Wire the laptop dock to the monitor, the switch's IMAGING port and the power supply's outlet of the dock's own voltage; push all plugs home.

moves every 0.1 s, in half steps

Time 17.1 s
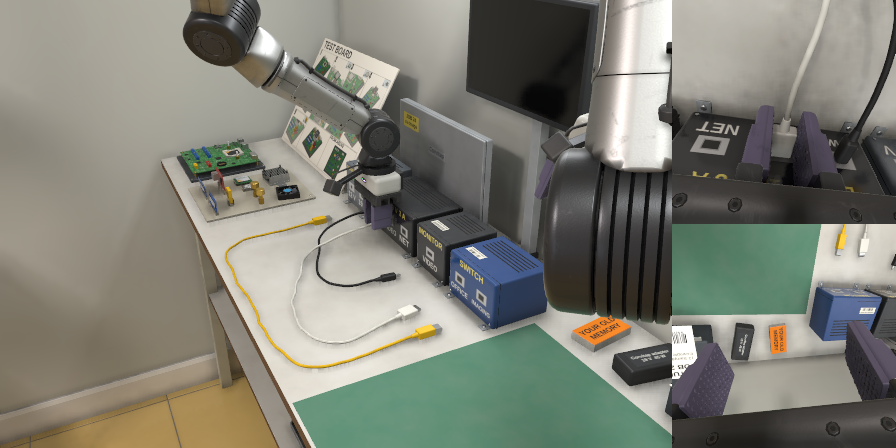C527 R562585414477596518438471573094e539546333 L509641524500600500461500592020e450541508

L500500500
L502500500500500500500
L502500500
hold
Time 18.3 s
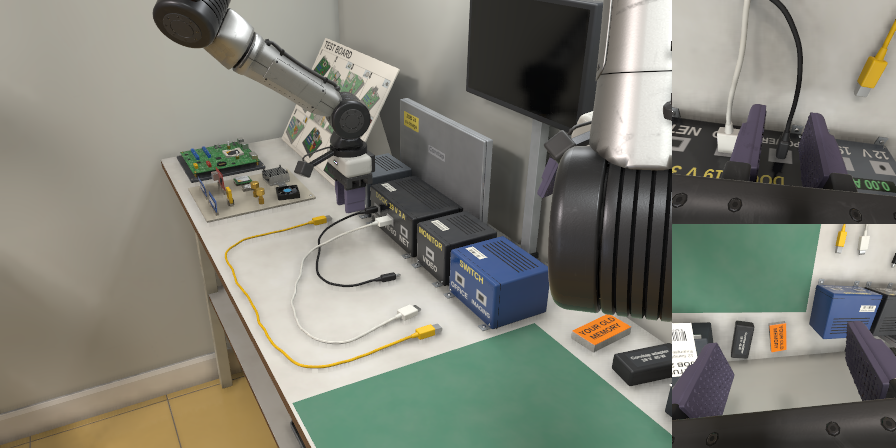C527 R563585415477596518438471573094e539545333 L494635534500600500461500592031e437535513

L413508561
L417506557
L434504546500498498500
L456504530
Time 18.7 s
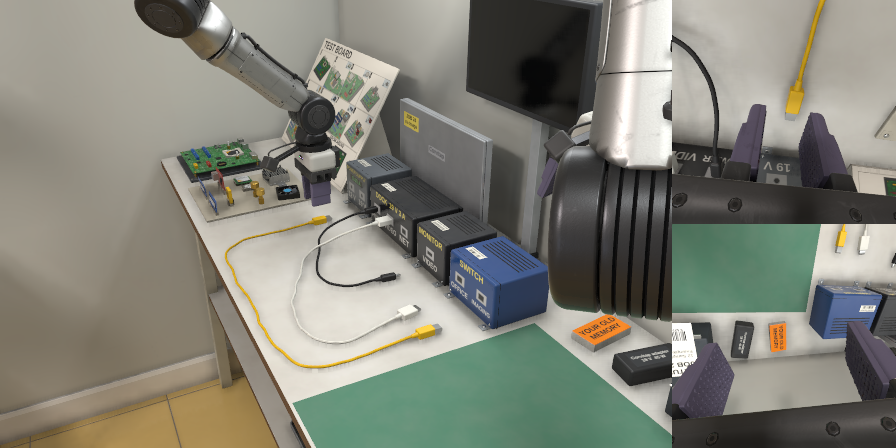C527 R563585415477596518438471573094e539545333 L478636544500600500460500592031e431531514

L479504515
hold
hold
hold
L500520500
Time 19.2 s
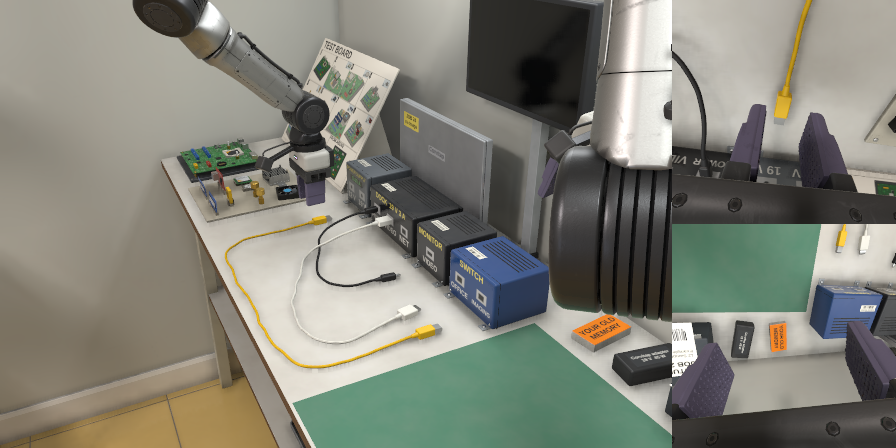C527 R563585415477596518438471573094e539545333 L477636546501600500460500592031e430531514

L500542500500500502500
L502552500
L502548500
L500540502
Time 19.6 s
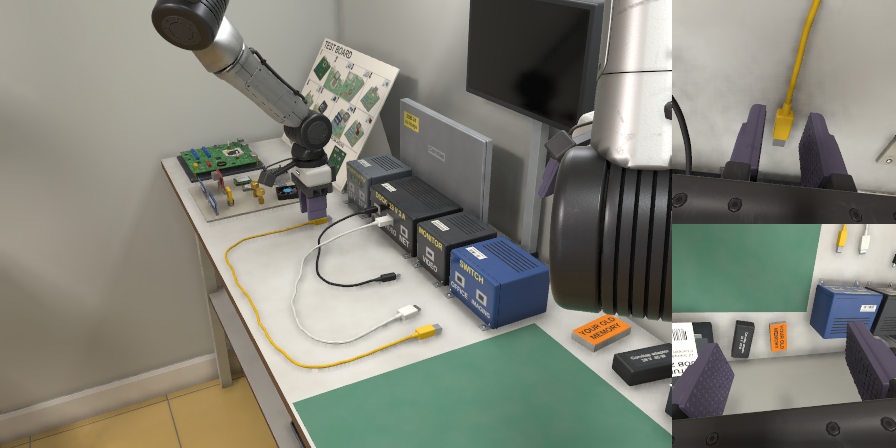C527 R563585415477596518438472573094e539545333 L477646546500600500460500592031e438536511

L500532500
L500518500
hold
hold
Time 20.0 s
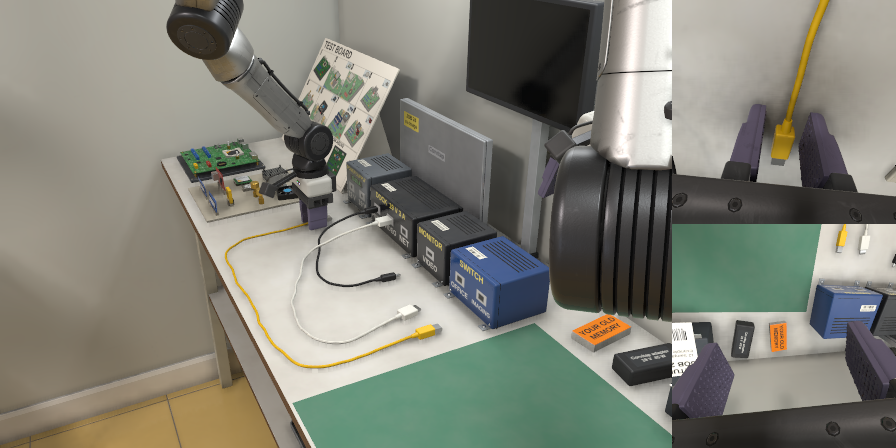C527 R563585415477596518438472573094e539545333 L477650546500600500460500592031e442539510

L500500500500500500469
hold
L500500500
hold
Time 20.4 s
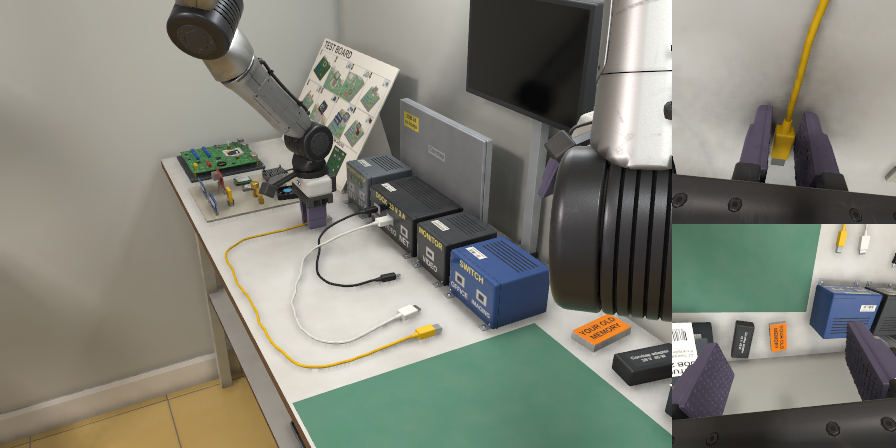C527 R563585415477596518438471573094e539545333 L477650546500600500460500592017e443539510

hold
hold
hold
hold
L500480500e477482515
